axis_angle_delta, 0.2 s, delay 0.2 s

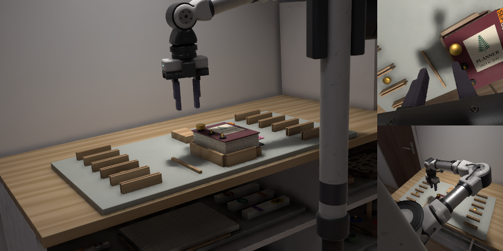R 564 333 160, 0 1 -100, 9 -100 -1, 38. Base. Camera -612 524 418, 95 -15 -26, -18 -98 -8

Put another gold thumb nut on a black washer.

position: -2.1 4.8 -0.5; rotation: -0.01 -0.02 1.00 48.7
base: 0.0 0.0 0.0
